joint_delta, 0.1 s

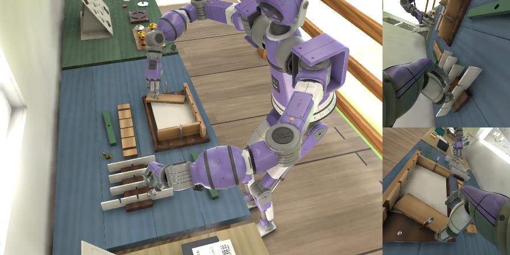R joints 90 74 -80 101 108 -51 -47, 461 -281 60, 0 1 -100, 46 89 0, 75, tips 15 2 124, 23 92 125, 6 92 125, -10 40 66. L joints 99 45 -89 61 131 -49 -116, 645 219 56, 54 -9 -83, 16 99 0, 22, tips 15 -28 124, 24 -66 125, 6 -65 126, -9 -41 66. Torso joints 455. Base. Camera 749 875 946, -26 -68 -69, -93 37 0

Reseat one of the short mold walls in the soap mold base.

R484493492492491522490501t500500500i500500500m500501500r500500500 L501500500501500500501499t500500500i500501500m500500500r500500500 B500500500
